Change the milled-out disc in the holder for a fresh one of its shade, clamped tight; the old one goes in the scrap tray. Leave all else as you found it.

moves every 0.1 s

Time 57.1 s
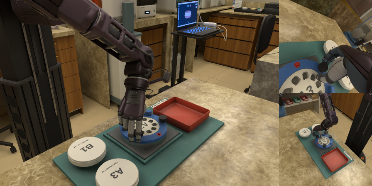C527 R499592370500600502471502404033t513517605i520562605m505562605r492534555l482533550e456506371

R501497500499550500500e531492529
R502497499499550500500e524501526
R501498499499547500500e520502525
R501499501499529500500
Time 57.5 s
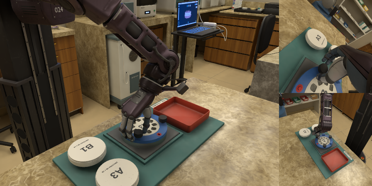C527 R499592369501600501417501444033t513517605i520562605m505562605r492534555l482533550e466504382

R501498502499511500500
hold
hold
hold
Rt500506500i500494500m500495500
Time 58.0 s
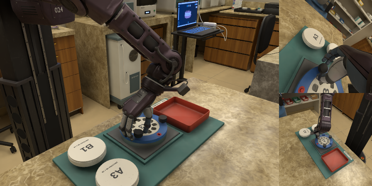C527 R500591369501600500415501447033t513517605i520562605m505562605r492534555l482533550e468505383

R501499501
Rt500506500i500494500m500494500
Rt500505500i500495500m500494500
R499500501t500510497i499494498m500495498
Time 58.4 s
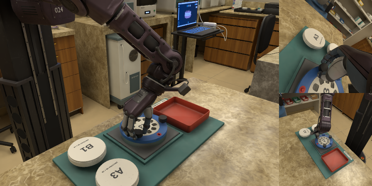C527 R500591369501600500415501447021t513522605i520555606m505556606r492534555l482533550e468505384

Rt503529487i498486494m500486493r500500498l500500498
Rt505540477i497481491m499481489
Rt504535482i498484494m499484492r500500497l501500498
R499499501500489500500t503530486i498486495m500486494l501501498
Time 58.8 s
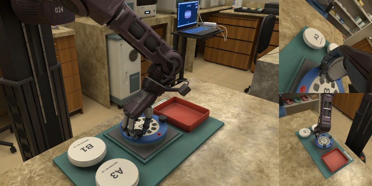C527 R500592369501600500415501447016t513526604i520553604m503554604r492534553l482533548e468505384

R498498501500470500500t504532484i498484494m502485493r500500498e498481496
R498499500500456500500t503533483r500500498l500500498
R498499500500451500500t502527488i498487496m500488495r500500498l500500498e486486481
R499499500500450500500t501526489i497488496r500500498e476496471
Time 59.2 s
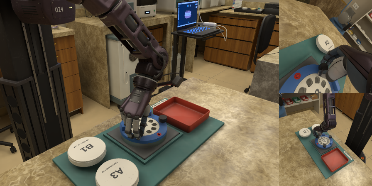C527 R500592370500600501455501411016t514525604i521553605m505554605r492534551l482533546e465499380

R499499499500449500500t501525489i497488496m500489495r500500498l500500498
R499499500500449500500t501522491i498490496m500490496r500500498
R499499500500449500500t500521492i499491497m500492497l500501498
R500499500500449500500r499501499
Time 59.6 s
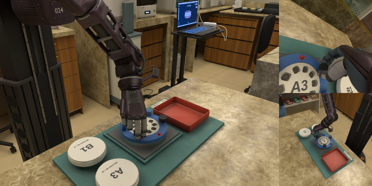C527 R500592370499600501526501403017t514524604i520553605m505554605r492534548l482534544e456495371

R500499500500450500500t500524491i498490497m500491496
R500499500500451499500t501526489i498489496m500490495
R500499499500450499500t501527488i498488496m500489495r500501499l500501500
R500499499500449500500
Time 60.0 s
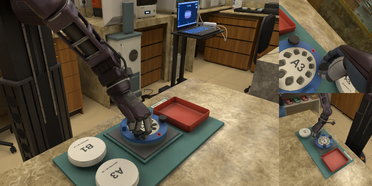C527 R500592370499600501583502444017t514524604i520553605m505554604r491535548l482535543e443495362

R499499499500449500500t501528487i498487495m500488495r500501499
R500499499499461499500
R501499499499480499500
hold
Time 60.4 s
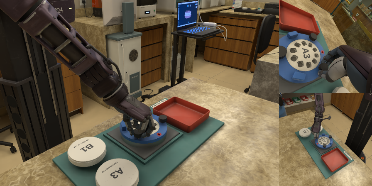C527 R499591370499600500600501495016t514525604i520554605m505554604r492536547l482535543e436496358

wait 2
Rt500515495i499493498m500494498
Rt500501500i500499500m500499500
Rt500498500i500502500m500502500
Rt500496500i500504500m500504500
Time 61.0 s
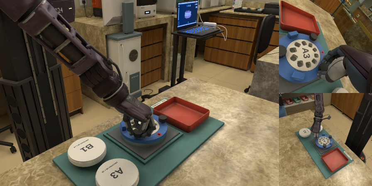C527 R500591369499600500600501496021t515522604i520555605m505555605r492536547l482535543e436496358

R500499500t499494500i500507500m500507500r500500501l500500501
Rt498494500i500507500m500505500r500497503l500498504
Rt498496500i500504500r500499505l500499503
Rt499499500m500501500r500499503l501498504
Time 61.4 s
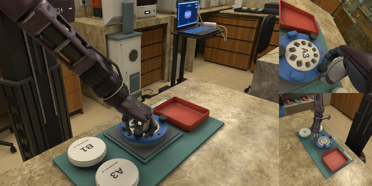C527 R500591369499600500600501495033t513516604i520562605m505561605r492534551l482534546e436496358

R500500502500511500500r500500502l500500502e492510496
R501500502500530499500r500501503
R499499500500544500500r500501503l500500501e486533496
R499499500500549500500l500500501
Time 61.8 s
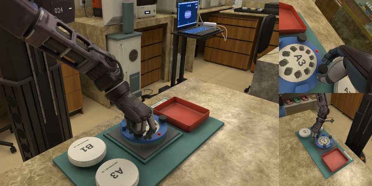C527 R500591369499600501588501452033t513517604i520562605m505561605r492535554l482534548e432503357

R498500500500550500500
R500499502500550500500r500499501l500500501
R500499502499550500500e532507516
R500500501499549500500e539497520
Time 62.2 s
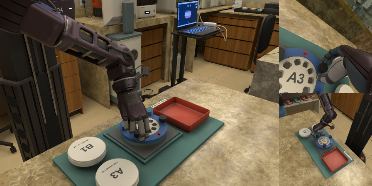C527 R499592370500600502534502406033t513517604i520562605m505561605r492534555l481534549e440511361

R501499501499550500500l501499501e544488525
R501499501499550501500e544482529
R501498500499550501500e541483531
R501498500499550500500e535486531
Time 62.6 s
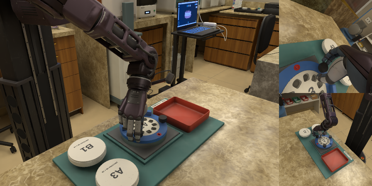C527 R499592370500600502463502407033t513517604i520562605m505561605r492534555l482533550e458505372

R501497499499550499500e527495527
R501497499499550500500e522501526
R500498501499539500500e518502522
R501498502500520500500
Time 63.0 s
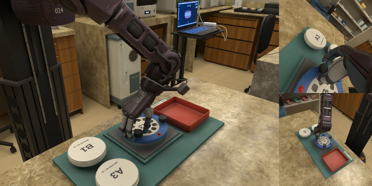C527 R500591369501600500416501445033t513517604i520562605m505561605r492534555l482533550e467505383

hold
hold
hold
Rt500505500i500495500m500496500
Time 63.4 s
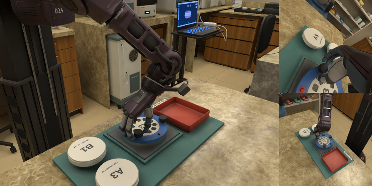C527 R500591369501600501415501447032t513517604i520562605m505561605r492534555l482533550e468505383

Ri500491500
Ri500496500m500496500
Rt500504500i500496500m500496500
Ri500497500m500496500
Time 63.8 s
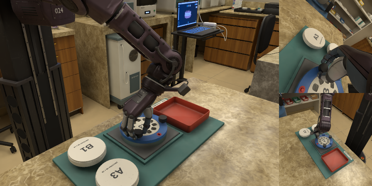C527 R500591369501600501415501447021t513522604i520555605m505556605r492534555l482533550e468505383

Rt500501500m500496500
Rt501519494i498492498m500492497r500500499l500500499
Rt505538481i497483493m499483491r500500498l500500498
R500499501499497500500t507546470i496477489m499478487r500500497
R499499501499480500500t506542473i497478489m500480488l501500498
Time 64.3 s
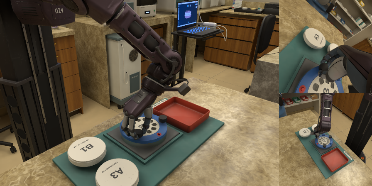C527 R500591369501600500418501443015t514526604i521553605m504554604r492534553l482533548e468505384

R499499501500462500500t506541475i496478490m501479489r500500498l501501498
R499499500500452500500t504538479i496479491m501480490r500500498
R498499500500450500500t502534482i498481492m502483492r500500498l500500498e487484484
R498499500500449500500t498529486i497486494m503487494r500500498l500500498e476495473
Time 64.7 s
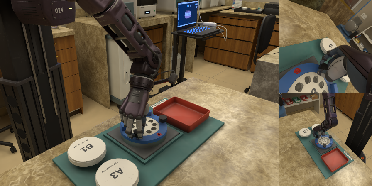C527 R500591370500600501472501404014t516526604i521551605m502553604r492534551l482533546e465498379

R499499500500449500500t497522491i495491497m503491496r500500498e466505465
R498500500500449500500t495516495i499493498m502493498r500500498l500500498
R499500500500450500500t495513496i499495498m501494498r500501498l500501498
R499500501500450500500t494511497i499496499m501496499
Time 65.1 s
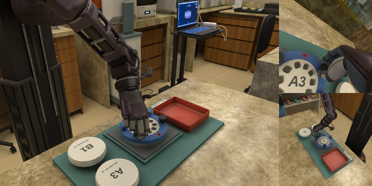C527 R500591370499600501543501410017t514524604i521551605m505554605r492534548l482534543e453497368

R498500500500450500500t495510497i499498499
R498499499500450500500t497515496i498496499m501493498r500501499l500501500
R498500499500450500500t499522492i498492497m500490495
R498500498500449500500t500527489i498489496m500487494
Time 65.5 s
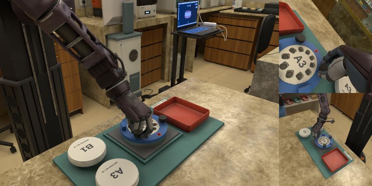C527 R500591370498600501592502460017t513524604i520552605m505554605r492535547l482535543e441495361

R498500498500453500500i498490496r499501499
R499499498499470499500i498489496
R500499498499488499500
Rt499525490i498489496
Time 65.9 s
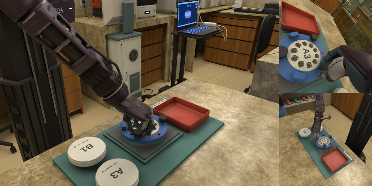C527 R500591370499600500600501496016t513525604i521552605m506555605r491536547l482535543e436496358

R500499498500500500500t499523491i498490497m499488495
Rt499522492i498491497
Rt498520492i498492497m499489495
Rt498519494i498493498m499490496
Rt498518494
Rt499509497i499497499m500495498
Rt501500500i500499500m501500500
Rt500498500i500502500m501502500
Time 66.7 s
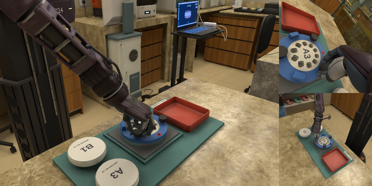C527 R500591370499600500600501496019t514523604i521553605m506556605r491536547l482535543e435496358

R500500498t500496500i500504500m500504500
Rt499494500i500508500m500507500r500500501l500500501
Rt498494500i499508500m500505500r501497503l500500503
Rt499496500r500498505l500499503
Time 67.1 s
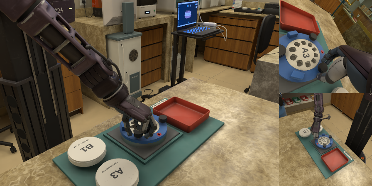C527 R500591369499600500600501496032t513517605i521561605m506562605r492534549l481535545e435496358

Rt499499500i499502500r500499503l501498505
R501499502500511500500r500500502l501498503e492510496
R501499502500530499500i500499500r500501503l501499502
R499499501500544500500l500500501e485535496
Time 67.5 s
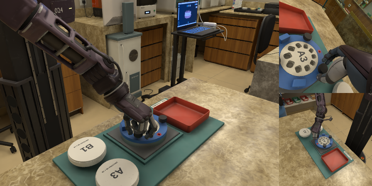C527 R500591370499600501595501468033t512517604i520562605m506562605r492534553l482533548e433500357

R499499500500549500500r500501503l500500502
R498500499500550501500r500500502
R500499501499550500500e528511513
R501499502499550500500e533507516
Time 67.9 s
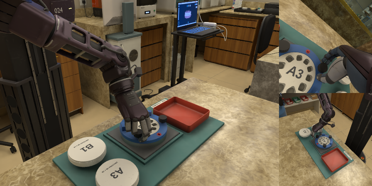C527 R499591369499600502550502414033t512517604i520562605m506562605r492534555l482533550e437510359

R501499502499550500500e539497520
R500500501499550500500e544489525
R501499500499550500500e543482528
R501498500499550500500e541482531
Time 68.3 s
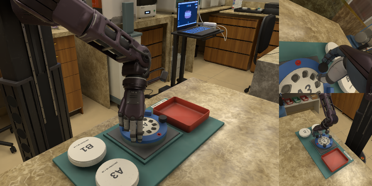C527 R499592370500600502480502402033t512517604i520562605m506562605r492534555l482533550e453507369

R501497500499550500500e536487531
R501497500499550500500e528495528
R501497500499550500500e524501527
R501498501500539500500e517503521
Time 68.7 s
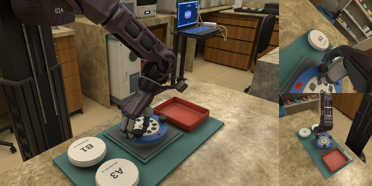C527 R500591369501600501421501439033t512517604i520562605m506562605r492534555l482533550e466504381

R501498501500519500500
R499499501500505500500
hold
hold
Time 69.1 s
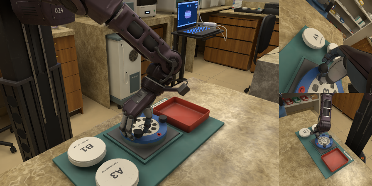C527 R500591369501600501415501447033t512517604i520562605m506562605r492534555l482533550e468505383

Rt500505500i500495500m499495500
R501499502
Rt500505500i500495500m500495500
Rt500504500i500495500m500495500
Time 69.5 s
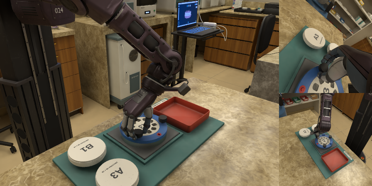C527 R500591369501600501415501447023t513522605i520556605m505557605r492534555l482533550e468505383

Rt500504500i500496500m500495500
Rt501508498i499495499m500496498
Rt503529488i498486495m499487494r500500498l500500498
Rt506543474i496478490m499479488l501500498
R499499501500497500500t506541476r500500498
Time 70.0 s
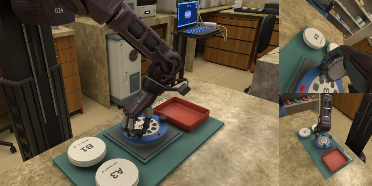C527 R500591369501600501415501447017t513525604i518554605m504555605r492534554l482533549e468505383

R499499501500480500500t505537479m500480490r500500498l501500498
R499498501499462500500t502535482m501483492r500500498e497479495
R499498501499452500500t500536480i503477490r500500498l500500498
R500498500500450500500t497534482i503478491m502486493r500500498l500500498e487484484
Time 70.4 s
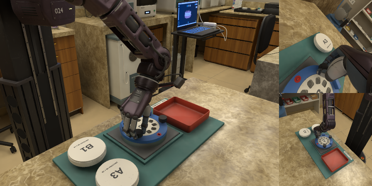C527 R500591370501600501448501415015t518526604i514555605m502551604r492534552l483533547e467498382

R499498500501450501500t495530486i503482494m503489495r500500498e475495472
R500498500500450500500t493526488i502484494m502490495r500500498l500500498e466507464
R500499501500450499500t492523490i501486496m501491496r500500498
R500499501500451499500t495519493i500490497m500491496r500501498l500501498
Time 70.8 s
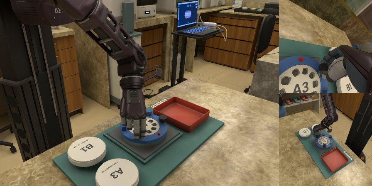C527 R500591370500600502518502402017t510524604i520553605m504554605r492534549l482533545e455498370

R499498501500451500500t499517495i499494498m501492497
R499498500500450500500t502515496i499495499
R499499499500450500500t503515496i499496499r499501499l500501499
R499499500500450500500t504517495i499495499m499490496
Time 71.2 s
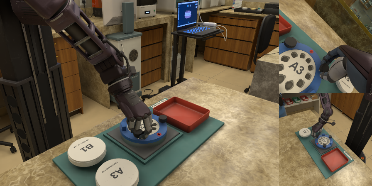C527 R500591370499600501578502438018t507524604i520552605m506556606r492535548l482534543e444495362

R499499500500450500500t505518495i499494498
R499499500500454500500t505520493i499493497m499488495r500501499e463517483
R500499499500471499500t505521493i499492497
R500498498500488498500r500501500
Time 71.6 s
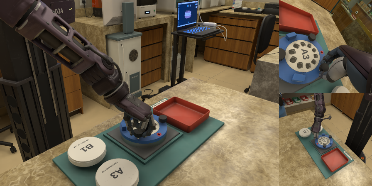C527 R500591370498600500600502494017t509524604i521552605m505556605r491536547l482535543e432499357

Rt505524491i498491497m499486494
Rt504518494i498494498m499489495
Rt504517495
hold
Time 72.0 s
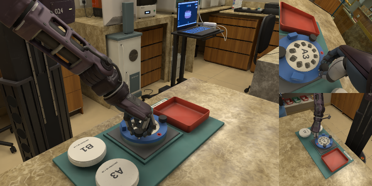C527 R500590370499600500600501496017t511524604i520553605m505555605r491536547l482535543e432499357

Rt503519494i499492498
Rt502520493m500490496
R500500501t501510497i499496499m500495498
R500502501t499500500i499500500m500500501
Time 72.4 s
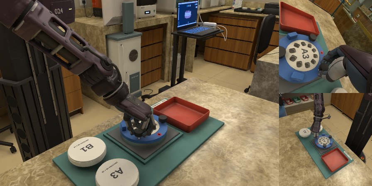C527 R500590369499600500600501496018t512524604i521553605m504555605r491536547l482535543e432499357

Rt500497500i500502500m500502500
R500501501t500496500i500504500m500504500
Rt500494500i500507500m500507500r500500501l500500501
Rm500505500r500498505l501498502
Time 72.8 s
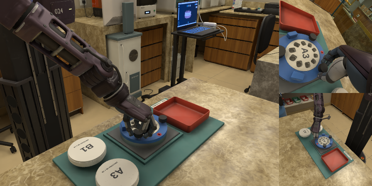C527 R500591369499600500600501496026t512520604i520558605m504559605r491536547l482535543e432499357

Rr500499503l500498504
R500499502500501500500t501498500i500502500m501501500r500498505l500499503
R500496501500506500500r500499504l500500502
R500492501500512500500r500499504l500501503
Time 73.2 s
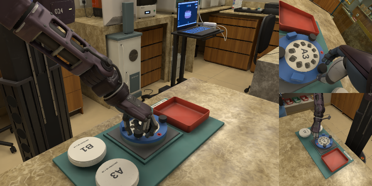C527 R500591369499600500600501492034t512516604i520562605m505562605r491534553l482533547e432499356

R500488502500519500500r500500502
R501485504500526500500r500500501l500500501
R506488508500532500500r500500501l501500501e499521501
R511492512500536500500e514521506
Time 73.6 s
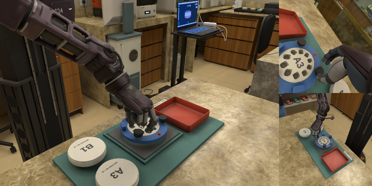C527 R501585371499600501591501458034t513516604i520562605m505562605r492534555l482534549e430503356

R513496515500538500500
R516497517499537500500l500499501e541507519
R515499517499537500500e542505522
R514499516499537500500e545498527
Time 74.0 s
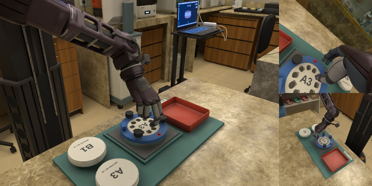C527 R507585377500600501556502417034t513516604i520562605m505562605r492534556l482533550e445507363

R512500514500537500500e544492530
R511500513500537500500e543490534
R511501512500537501500e540489537
R511500512499537500500e537489540
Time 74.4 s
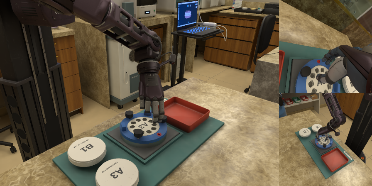C527 R512585382500600502505502400034t513516604i520562605m505562605r492534556l482533550e462503377

R510500512499536500500e533492541
R508500511500533500500e526496537
R507500510500528500500e520499533
R506500508500523500500e515502528
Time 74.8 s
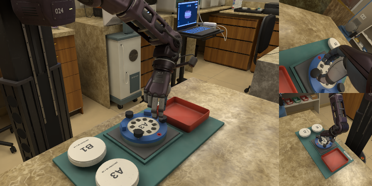C527 R516586386501600501458501409034t513516604i520562605m505562605r492534556l482533550e474501392

R505500507500518500500e512505523
R503500505500512500500e508503517
R501500504500506500500
R499500502
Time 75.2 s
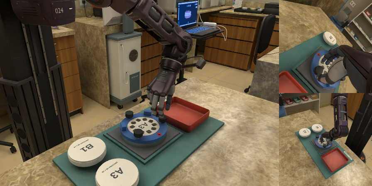C527 R518586388501600501442501419034t513516604i520562605m505562605r492534556l482533550e477502400

hold
R499499501500500500500
R500499501
hold
hold
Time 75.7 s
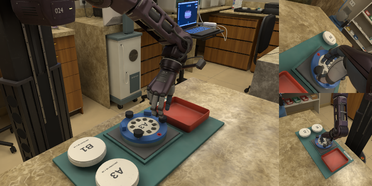C527 R518586388501600501441501419034t513516604i520562605m505562605r492534556l482533550e477503400

R499506501
R499512501
R499515501
R500513501
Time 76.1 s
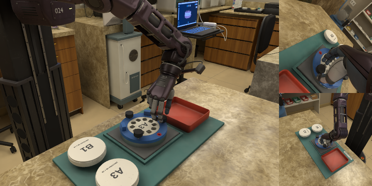C527 R518590388501600501441501419034t513516604i520562605m505562605r492534556l482533550e477506400

R500507501
R499502502
hold
hold
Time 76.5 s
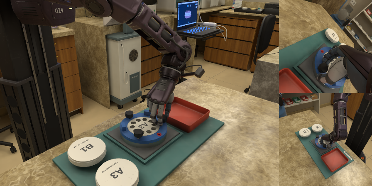C527 R518592388501600501441501419034t513516604i520562605m505562605r492534556l482533550e477508401

hold
R500499501t500512500i500487500m500488500
R500499500
Rt500511500i499493500m500492500
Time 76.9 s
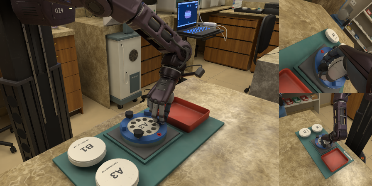C527 R518592388501600501441501419019t512522605i521553606m506554606r492534556l482533550e477508401

Rt500501499i499498499m500498499
Rt502522492i498489496m499489495r500500498l500500499
R500500501t505539479i497479491m499480489l501500498
Rt508548467i495473486m498475484r500500497
Rt509547466m501475484l501501498
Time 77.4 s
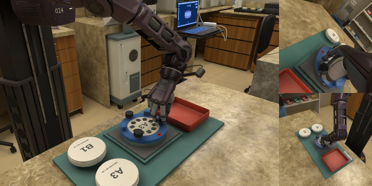C527 R519592388501600501442501419012t513526604i523549605m500552605r492534554l482533548e477509401

R498499500500489500500t508547466i492476487m503474484r500500498l501500498
R498499500500468500500t507545468r500500498e493486480
R498499499500453500500t505542472i493477488m501476486r500500498l500500498e486487467
R498499499500447500500t503538478i494479490m501479489r500500498l500500498e481491462
